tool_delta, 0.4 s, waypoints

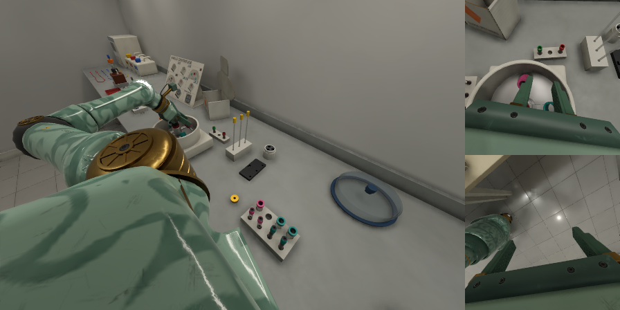R 389 331 -648, 0 100 0, 42 0 -91, 110. L -212 372 631, 50 76 41, 52 12 -85, 37. Base. Head 65 43. Camera 528, 0 68 73, 100 0 0

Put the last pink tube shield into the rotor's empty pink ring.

R500500500500500500500 L537599511485479545500 B500500500
